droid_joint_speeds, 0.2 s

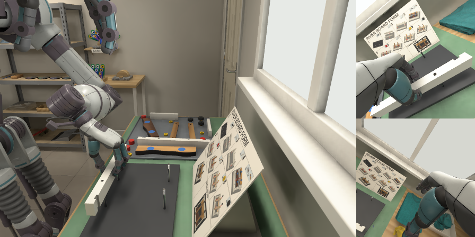R joints 74 94 -43 125 -96 76 -146, 498 -462 532, 0 0 -100, 100 0 0, 119, tips 21 -14 152, 30 130 154, 6 130 155. L joints 45 11 -77 116 1 -105 77, 439 -181 114, 1 0 -100, -100 1 -1, 18, tips 22 -39 153, 34 -77 154, 9 -77 154. Torso joints 560. Base. Camera 699 -873 561, -5 93 -36, 100 5 -1

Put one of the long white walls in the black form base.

[0.01, 0.01, 0.01, 0.00, 0.01, 0.00, 0.00, 0.00, 0.000, 0.000, 0.000, 0.000, 0.000, 0.000, 0.000, 0.000, 0.000, -0.05, 0.03, -0.06, -0.10, -0.07, 0.14, 0.05, 0.97, 0.000, 0.000, 0.000, 0.000, 0.000, 0.000, 0.000, 0.000, 0.000, -0.002, 0.000, 0.000, 0.00]
